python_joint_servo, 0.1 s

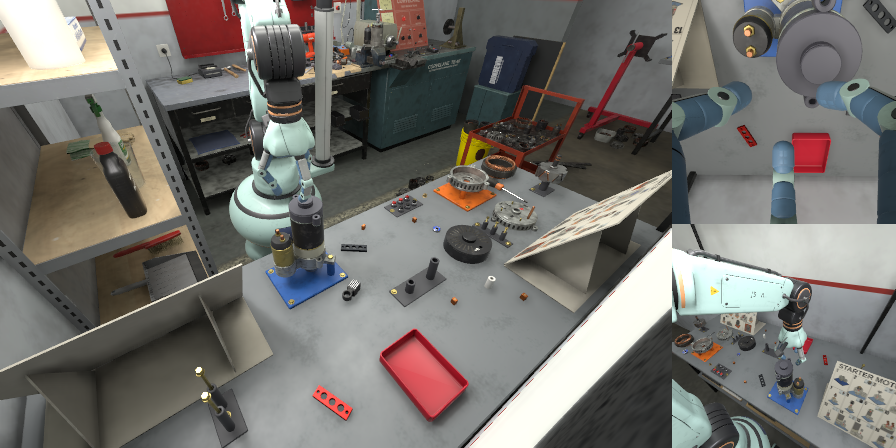R joints 16 -11 117 1 68 -78, 311 -88 310, 1 -1 -100, 48 88 0, 52, tips 0 -34 146, 29 17 147, -30 17 146. Torso joints 308. Base. Camera 802 -302 658, -64 41 -65, 55 84 -1
arm.servo_j([0.287, -0.195, 2.050, 0.025, 1.188, -1.364])
arm.gripper.move(0.052)
arm.move_thumb(0.000, -0.034, 0.146)
arm.move_index(0.029, 0.017, 0.147)
arm.move_middle(-0.030, 0.017, 0.146)
torso.move(0.308)
base.move(0.000, 0.000, 0.000)

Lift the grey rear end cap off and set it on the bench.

arm.servo_j([0.219, -0.249, 2.116, 0.025, 1.181, -1.294])
